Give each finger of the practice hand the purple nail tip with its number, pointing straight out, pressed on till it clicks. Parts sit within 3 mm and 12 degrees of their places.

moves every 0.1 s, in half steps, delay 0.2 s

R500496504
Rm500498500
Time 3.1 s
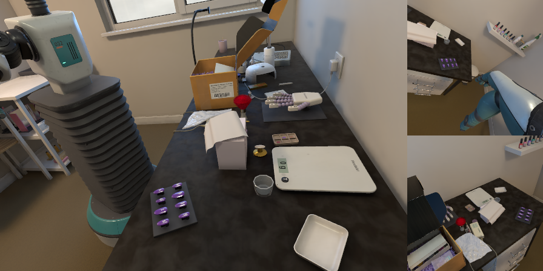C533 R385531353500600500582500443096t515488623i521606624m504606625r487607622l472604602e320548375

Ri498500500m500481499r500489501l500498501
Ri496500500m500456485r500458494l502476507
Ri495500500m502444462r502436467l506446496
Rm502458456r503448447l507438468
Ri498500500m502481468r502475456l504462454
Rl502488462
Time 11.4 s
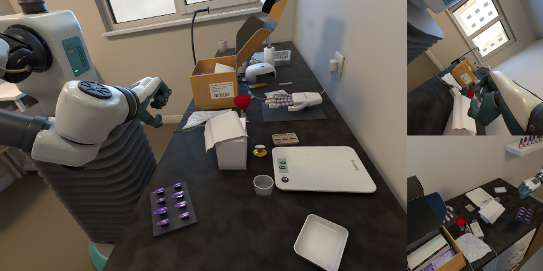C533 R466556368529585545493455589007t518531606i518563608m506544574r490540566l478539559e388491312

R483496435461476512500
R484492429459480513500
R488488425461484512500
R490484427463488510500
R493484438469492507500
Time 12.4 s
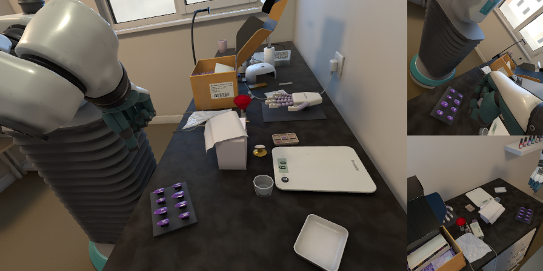C533 R460555339508600503474499596007t518531606i518563608m506544574r490540566l478539559e394478318

R498496502
R498498502
R498506502e502512498
R500522502e504528496
R500538502e503546494
R500550502e503556492
R498548502500500502500e501556492
R498542502e499556492
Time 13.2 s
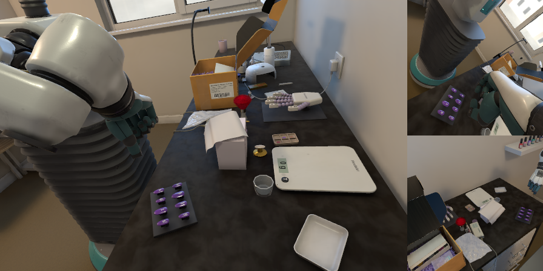C533 R461559339508600503474499596007t518531606i518563608m506544574r490540566l478539559e395483318

R498538502e497558490
R498538504e495560490
R498540502e495562489
R498538502e495562489
R498538502e495564489
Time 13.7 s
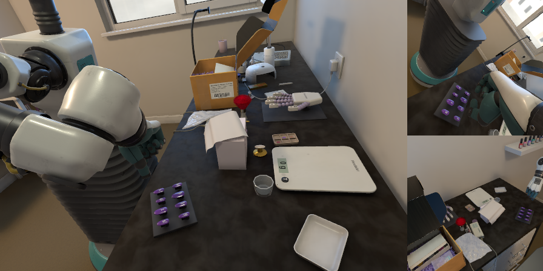C533 R461573339507600503474499596007t518531606i518563608m506544574r490540566l478539559e394500315

R498536502e493566489
R496536502e491570489
R496530502500500498500e489572487
R496514502e489560489
Re493532495
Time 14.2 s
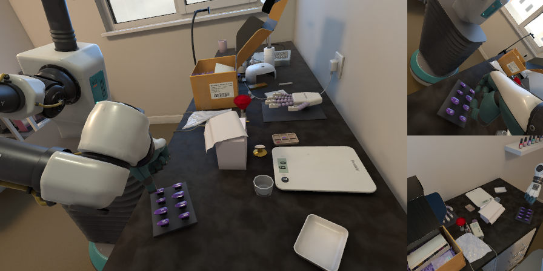C533 R461582339507600503474499596007t518531606i518563608m506544574r490540566l478539559e393513313

R496494504
hold
hold
hold
R498524502498498498500
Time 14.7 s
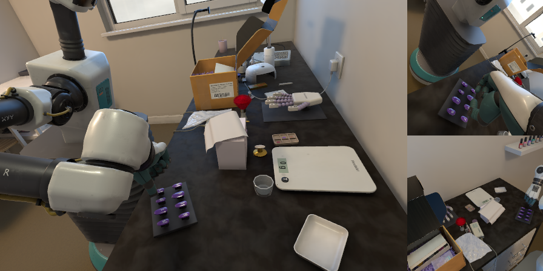C533 R460584340508600503474499596007t518531606i518563608m506544574r490540566l478539559e391521311

R498546504
R498552500
R498540496
R498522496
hold
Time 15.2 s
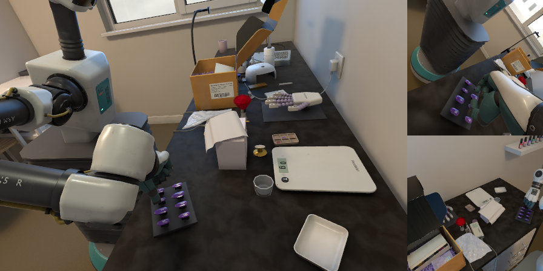C533 R460593339509600502473500596007t518531606i518563608m506544574r490540566l478539559e392523311

hold
hold
hold
R498498502
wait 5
R496496502
hold
hold
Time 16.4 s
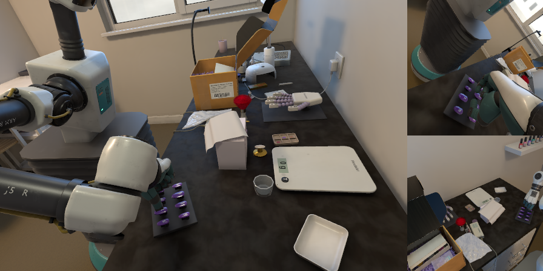C533 R460595339509600502473500596007t518531606i518563608m506544574r490540566l478539559e393524311

hold
R496512502
R496530502498502502500
R496540504
R498538504
R496532504
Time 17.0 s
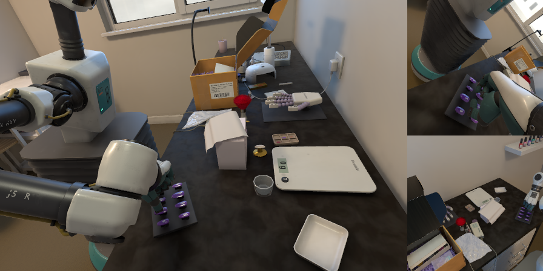C533 R460598339508600502473500596007t518531606i518563608m506544574r490540566l478539559e393525310

R496524502
R498516502
R498510502
hold
hold
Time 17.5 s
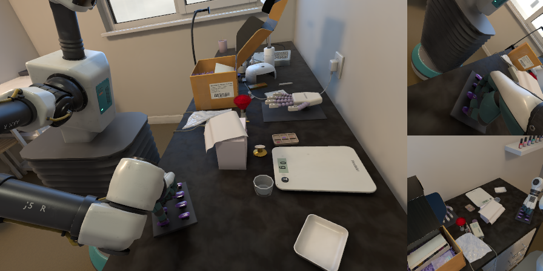C533 R460606339508600502473501596007t518531606i518563608m506544574r490540566l478539559e396525311

hold
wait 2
Rt500505500i501495500
R500498500
hold
Rt500499500i500499500
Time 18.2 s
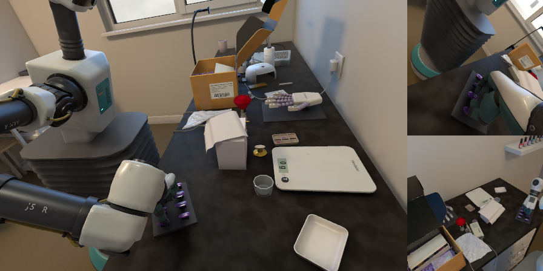C533 R460606339508600502474500596004t518533607i518561608m506544574r490540566l478539559e396525311

R498500502t500501498i500497498m500500499r500500499
Rt500503498i500496498m500500497r500500497l501500497
hold
Rm500500497r500500497
Ri501497499m500500497r500500497l501500498
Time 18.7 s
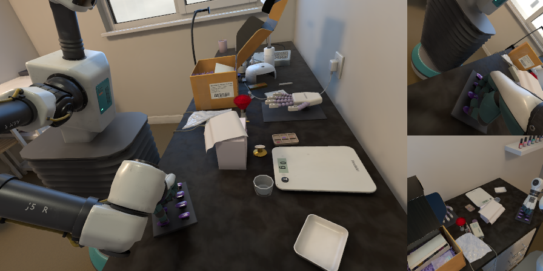C533 R460607339508600502474501596004t517533606i518559607m507544572r490540564l479539557e396525311

Rm500500497l501500498
Rm500500497r500500497l500500498
hold
Rt501504498i500498500m500500497r500501498l500501498
hold
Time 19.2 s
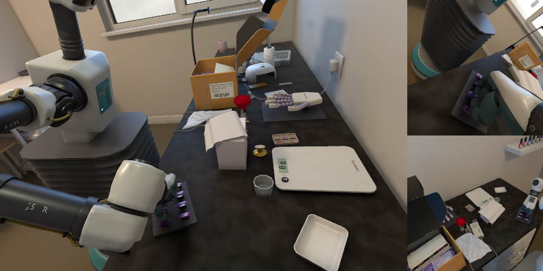C533 R460607339508600502474501596002t517533606i519557606m507544567r490540560l479539554e396525311

Rt500502499i499500501m500500501r500501501l500500501
Rt500499500i499505502m500500505r500500502l500499504
Rt500497501i499507503m500498505r500500506l500499503
Rt500496501i499508503m500500507
Rt500497500i499506502r500500504l500500502
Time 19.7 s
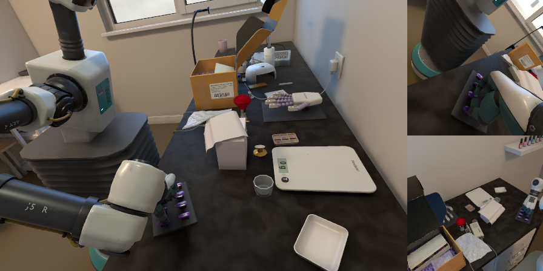C533 R460607339508600501474501596002t517533606i519558606m507543569r490540561l478539556e396525311

hold
Rt500500499i499504501
Rl501500502
Ri499503501
hold
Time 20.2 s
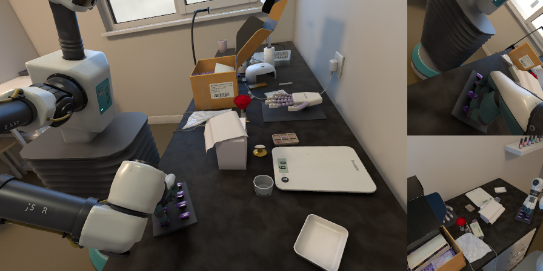C533 R460607339508600502473500596009t517530606i518563608m507543574r490540566l478539558e396525311

hold
Rt500505500i500497500
Ri500496500
Ri500495500
Rt500498500i500495500
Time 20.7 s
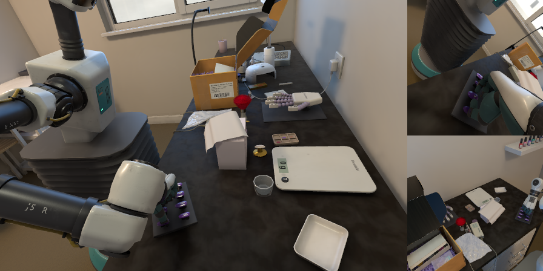C533 R460607339508600502473500596005t517533606i518562608m507543574r490540566l479539560e396525311

Rt500498499i500499499
Rt501502498i501497498m500500498r500500499l500500499
Rm500500497r500500497l500500497
Rt501504499i501497499m500500497
R498498502m500500497r500500497l501500497
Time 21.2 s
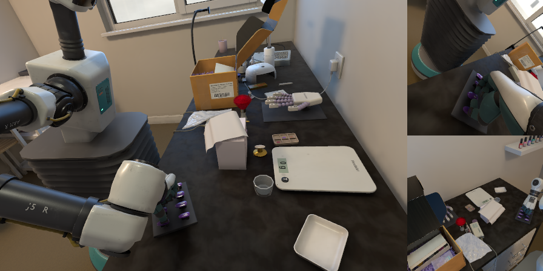C533 R460607339508600502473501596005t518532606i518560607m507544573r490540565l479539559e396525311

Rt500503499m500500497r500500497l501501498
Ri500496498m500500497l500501498
Rm500500497r500500497l500500498
Rm500500497l500500498
hold
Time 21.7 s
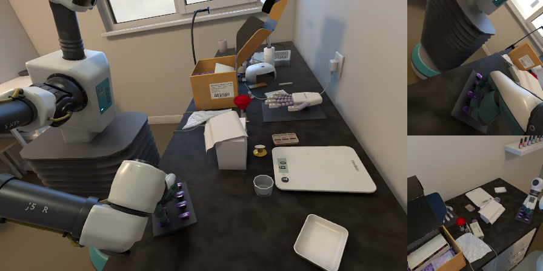C533 R460607339508600502474501596005t518532606i518560608m507544569r491540561l479540555e396525311

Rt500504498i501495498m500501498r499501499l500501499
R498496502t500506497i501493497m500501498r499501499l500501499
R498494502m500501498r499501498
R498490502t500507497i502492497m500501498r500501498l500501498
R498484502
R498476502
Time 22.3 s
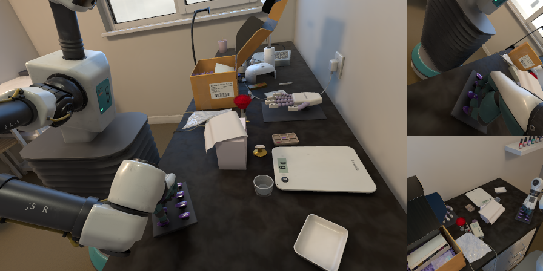C533 R460606339508600502473501596005t518532607i518560608m507545564r490541557l478541552e396525311

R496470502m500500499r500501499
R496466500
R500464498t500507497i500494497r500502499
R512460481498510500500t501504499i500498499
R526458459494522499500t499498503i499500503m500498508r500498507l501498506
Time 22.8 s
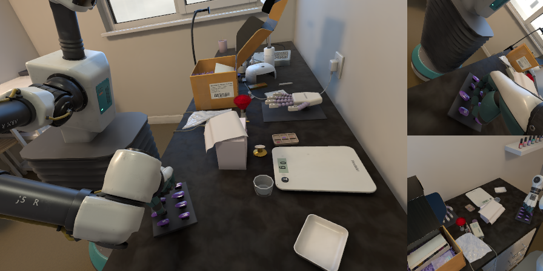C533 R460600339508600501474501596000t518538604i520553605m507545563r490542556l478541551e394525310

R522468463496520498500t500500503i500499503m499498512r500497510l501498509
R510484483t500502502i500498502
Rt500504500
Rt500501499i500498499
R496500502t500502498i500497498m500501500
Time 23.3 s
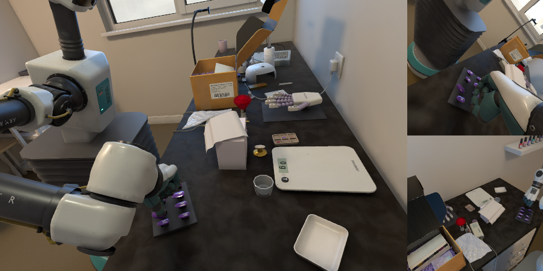C533 R464594333509600498484503599000t518540607i519552608m506543574r490540566l479539560e393523311

R494512499502496500500t500499499i500500499
R494526497502490500500t500495500i499506499
R492534497504488500500t500493500i499509500
R492534497504488500500i499508500
R492530497502490500500
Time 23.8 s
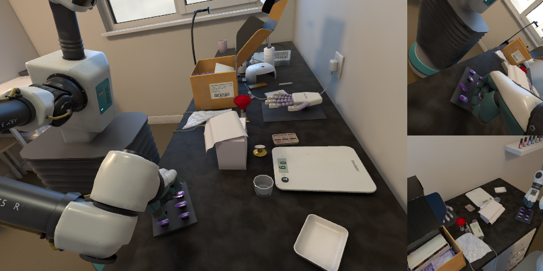C533 R463599332509600501479501598000t517536606i519557607m506544574r490540566l479539560e395524311

R494524499502490500500
R496518500
R496514500
R498508502
R498504502
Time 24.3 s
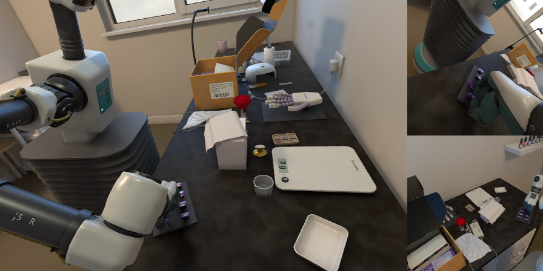C533 R462606331509600503473499596005t517533606i518561608m506544574r490540566l479539560e398525311

hold
hold
hold
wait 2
Rt500504500i500495500
hold
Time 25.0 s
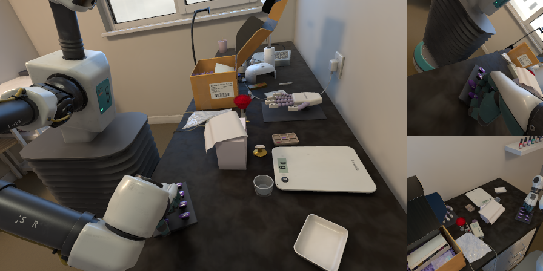C533 R462607331509600503473499596005t517533606i518561608m506544574r490540566l479539560e399525311

R496498502
Rt500499500i500499499
Rt501502498i501497497m500500498r500500498l500500498
Rt501503498i501496498m500500497r500500497
Rt500503499i500497499m500500497l500500497
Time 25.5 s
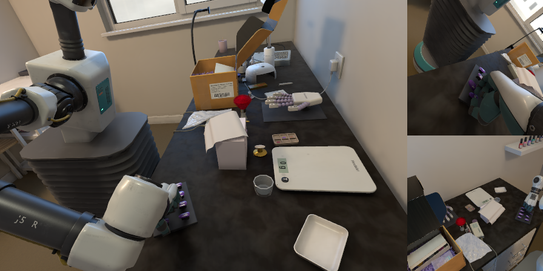C533 R462607331509600503473499596002t517534606i518558608m506544574r490540565l479539560e398525311

Rt500502499i500498500m500500497r500500497
Rm500500497l500500498
Rr500501498l500501498
Rt500503499
hold
